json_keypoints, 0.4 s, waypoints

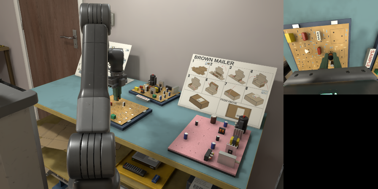R 572 327 59, 0 0 -100, 100 -6 0, 15. Base. Camera -286 -362 568, 77 49 -41, 54 -84 3
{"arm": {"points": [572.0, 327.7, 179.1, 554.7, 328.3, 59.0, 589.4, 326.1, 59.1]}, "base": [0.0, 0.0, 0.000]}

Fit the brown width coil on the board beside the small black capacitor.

{"arm": {"points": [571.9, 326.3, 164.0, 557.4, 327.6, 44.1, 586.2, 325.8, 44.0]}, "base": [0.0, 0.1, 0.000]}
